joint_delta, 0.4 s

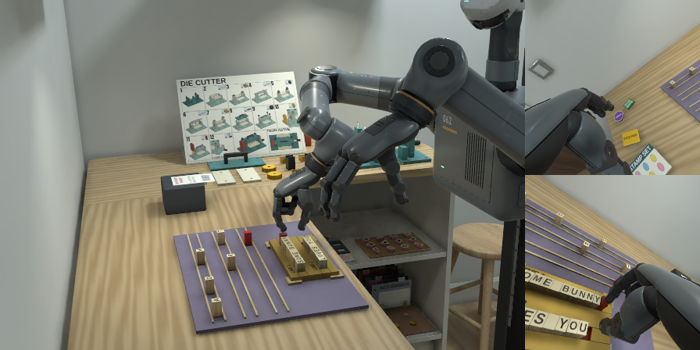R joints 73 72 -69 127 -125 86 -87, 473 -136 887, 0 1 -100, 94 -34 0, 12, tips 17 26 124, 25 66 125, 6 44 75, -13 40 66. L joints 26 80 10 125 79 -96 40, 504 336 1110, 0 0 -100, -100 0 0, 96, tips 17 13 122, 29 -106 123, 6 -107 125, -18 -107 121. Torso joints 563. Camera 875 1169 1449, -24 -92 -31, -96 26 -4

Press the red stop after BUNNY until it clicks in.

R488495490498482492506501t500500500i500500500m500500500r500500500 L502500496497499501499500
